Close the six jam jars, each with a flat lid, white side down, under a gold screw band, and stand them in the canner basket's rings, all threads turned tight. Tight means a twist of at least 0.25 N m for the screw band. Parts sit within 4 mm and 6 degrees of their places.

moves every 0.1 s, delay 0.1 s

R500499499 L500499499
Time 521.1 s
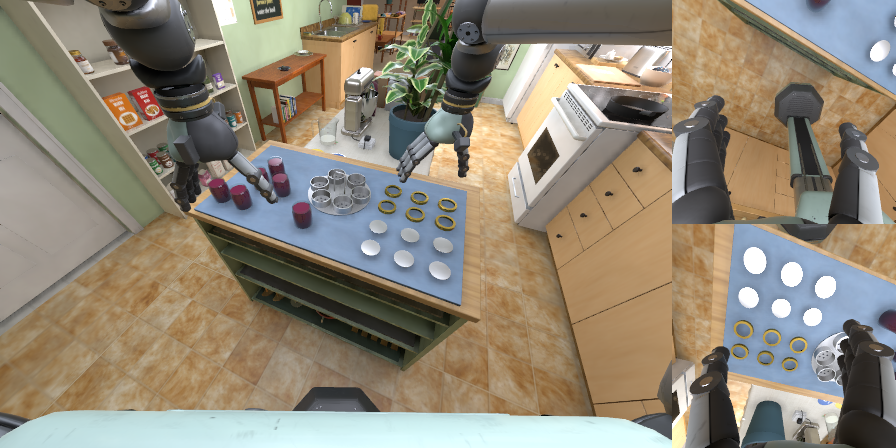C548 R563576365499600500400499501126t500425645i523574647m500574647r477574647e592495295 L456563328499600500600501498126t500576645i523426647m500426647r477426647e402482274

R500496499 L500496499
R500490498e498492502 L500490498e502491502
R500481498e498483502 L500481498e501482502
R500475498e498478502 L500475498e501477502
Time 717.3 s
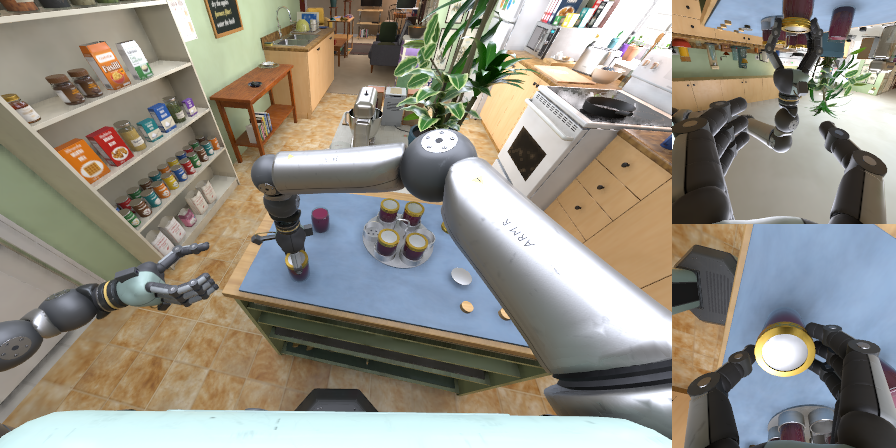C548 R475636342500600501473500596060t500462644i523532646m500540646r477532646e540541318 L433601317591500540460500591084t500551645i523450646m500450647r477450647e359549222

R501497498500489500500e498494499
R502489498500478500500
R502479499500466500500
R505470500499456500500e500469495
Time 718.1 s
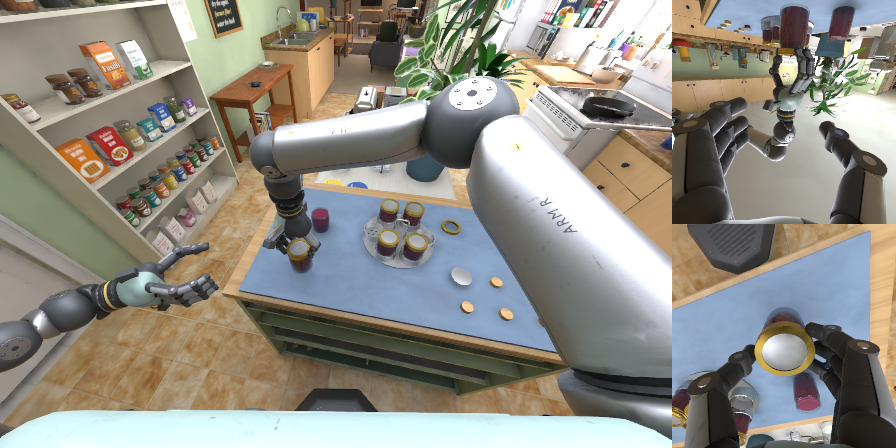C548 R480620343500600500404500526060t500461644i523532647m500540646r477532646e545523315 L433601317591500540460500591084t500551645i523450646m500450647r477450647e359549222

R517473504499452500500e507469490 L507499502
R518473503499451500500e507470489 L515499505
R518474503500452500500e508472489 L527499510
R519475503500452500500e507473488 L537499515
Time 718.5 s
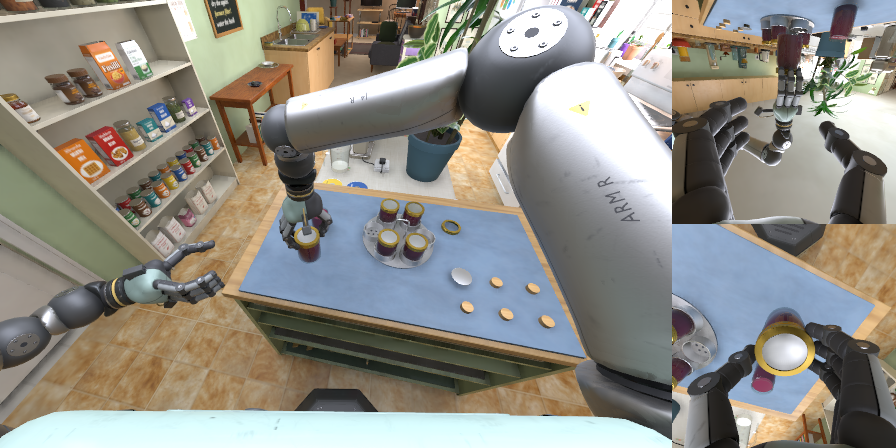C548 R487609344500600500410500456060t500461644i523532647m500540646r477532646e550509310 L439601319591500540460500591084t500551645i523450646m500450647r477450647e358550226

R519474504500452499500e506473486 L545499519
R520474504500451499500e506474485 L549499520
R519474504500451500500e506475484 L551498521
R519475503499452500500e505476483 L550498520
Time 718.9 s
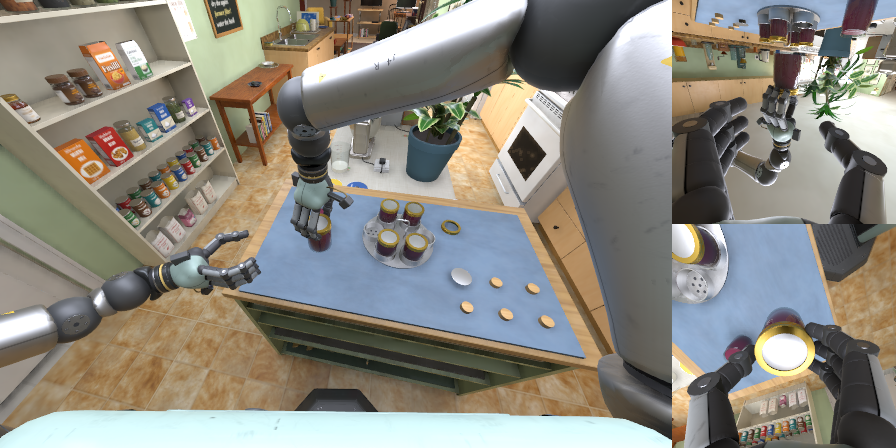C548 R494599346500600500462500407060t500461644i523532647m500540646r477532646e553498303 L459601328592500540460500592084t500551645i523450646m500450647r477450647e358554244

R519474503500452500500e503476482 L550498520
R519475503500452500500e502478481 L550498521
R517478502500458500500e502483485 L550498521
R514482501500467500500e504492493 L550499521
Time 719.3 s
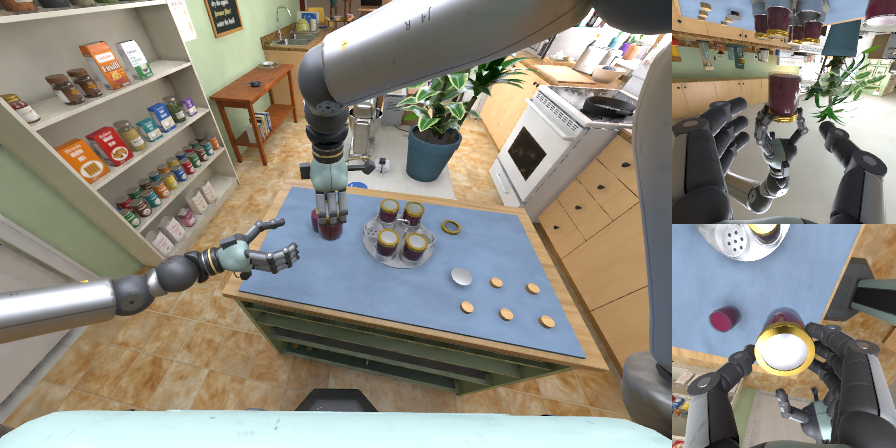C548 R502588348500600500535500406060t500461644i523532647m500540646r477532646e555488296 L483600338592500540460500592084t500551645i523450646m500450647r477450647e364558267

R509488501500479500500e503497498 L549499520
R505493500500488500500 L548499520t500497500i500502500m500502500r500502500
R502496499500495500500 L539498516t500494500i500506500m500505500r500505500
L529498511t500491500i500509500m500509500r500508500
